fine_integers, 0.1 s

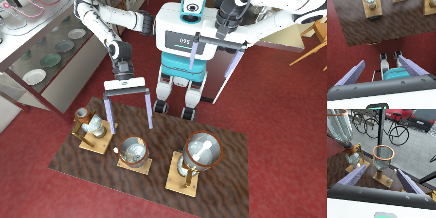R 637 -76 246, 71 35 -61, 44 -90 -1, 118. L 348 135 318, 0 0 -100, 0 -100 0, 128. Base. Camera 806 80 721, -50 -13 -86, -29 96 2
63665,-7555,24615,-25774,-5975,-12708,11806,34781,13479,31789,31400,21,11,12800,0,0,0

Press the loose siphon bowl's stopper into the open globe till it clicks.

63644,-7555,24588,-25776,-5963,-12704,11806,34777,13486,31793,31399,21,13,12800,-20,-4,-2
